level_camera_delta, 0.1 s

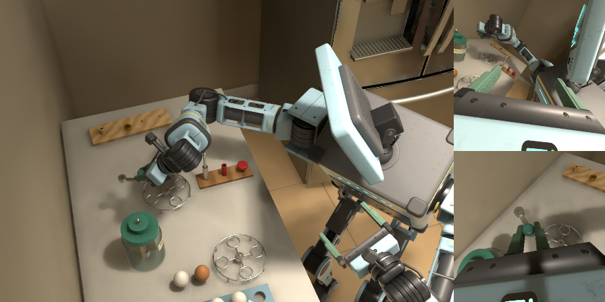R -268 1175 981, -69 68 25, 35 1 94, 21. L 261 1004 686, -47 7 88, 81 -36 46, 110. Base. Camera 1372, -1 74 67, 100 1 0

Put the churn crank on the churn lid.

R512493476500499499479 L500501500500500500500
